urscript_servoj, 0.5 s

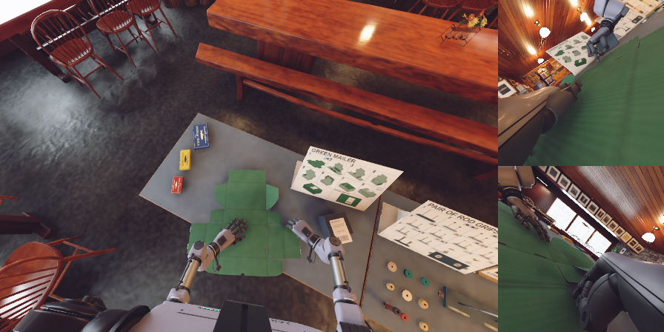R joints -17 16 74 102 -51 -113, 278 -200 811, 28 39 -88, 54 70 48, 0, tips 21 44 80, 20 47 124, 5 43 74, -11 40 66, -27 38 59. L joints -28 -1 75 94 -34 -120, 184 84 761, 26 -25 -93, -71 60 -36, 29, tips 55 -104 74, 30 -143 97, 5 -153 101, -20 -144 97, -44 -123 85. Torso joints 679. Base. Head 8 68. Camera 216 8 1766, 36 5 -93, 14 -99 0
servoj([-0.3010, 0.2857, 1.2858, 1.7784, -0.8958, -1.9653]) # right
rq_move(255) # right
set_thumb([0.021, 0.044, 0.080]) # right
set_index([0.020, 0.047, 0.124]) # right
set_middle([0.005, 0.043, 0.074]) # right
set_ring([-0.011, 0.040, 0.066]) # right
set_little([-0.027, 0.038, 0.059]) # right
servoj([-0.4880, -0.0238, 1.3078, 1.6389, -0.5920, -2.0949]) # left
rq_move(177) # left
set_thumb([0.055, -0.104, 0.074]) # left
set_index([0.030, -0.143, 0.097]) # left
set_middle([0.005, -0.153, 0.101]) # left
set_ring([-0.020, -0.144, 0.097]) # left
set_little([-0.044, -0.123, 0.085]) # left
set_torso([0.679])
set_base([0.000, 0.000, 0.0000])
set_head([0.1399, 1.1940])

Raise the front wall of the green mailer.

servoj([-0.4463, 0.2960, 1.3644, 1.8536, -0.8744, -2.0525]) # right
set_index([0.020, 0.049, 0.125]) # right
set_middle([0.005, 0.043, 0.075]) # right
servoj([-0.3835, 0.0393, 1.2741, 1.4446, -0.8165, -1.9948]) # left
rq_move(176) # left
set_index([0.031, -0.143, 0.097]) # left
set_middle([0.005, -0.154, 0.101]) # left
set_little([-0.044, -0.122, 0.085]) # left
set_base([0.000, 0.000, -0.0001])
set_head([0.1374, 1.1940])
